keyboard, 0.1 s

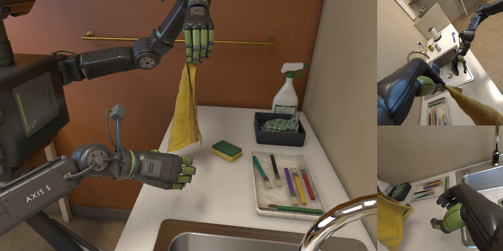R -26 397 575, 29 52 80, 94 0 -35, 37, tips 15 21 125, 21 72 125, 4 73 125, -13 73 122, -27 75 109. L 7 186 747, -3 98 -21, 1 21 98, 0, tips 10 -43 125, 17 -49 125, 3 -50 126, -12 -47 121, -28 -49 109. Base. Camera 1483, 0 46 89, 100 0 0

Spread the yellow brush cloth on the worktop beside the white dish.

R> d1 r2 w9 i1 x6 thumb 0 6 -1 index 0 -4 0 middle 1 -2 0
